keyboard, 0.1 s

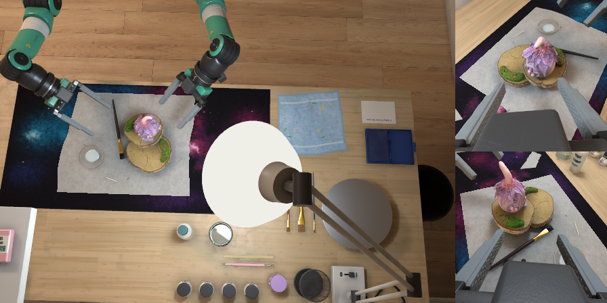R -360 1090 376, 68 64 -35, -46 0 -89, 80. L -151 1090 394, -61 64 -45, -59 0 80, 80. Base. Camera 1203, 1 97 25, 100 -1 0

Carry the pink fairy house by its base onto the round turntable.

R> d5 f10 w1 L> a2 f11
